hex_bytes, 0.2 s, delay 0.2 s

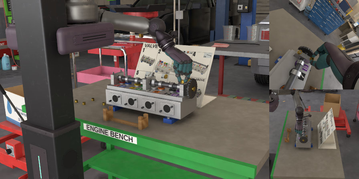R 186 320 1276, 0 100 0, 81 0 -58, 2, tips 15 35 124, 16 59 125, 7 45 62, -10 43 56, -22 42 51. Base. Camera 499, -1 27 96, 100 3 0

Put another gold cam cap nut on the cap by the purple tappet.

8007FF806816809A84FFF800800800800800800800800800800800800800800800800800800
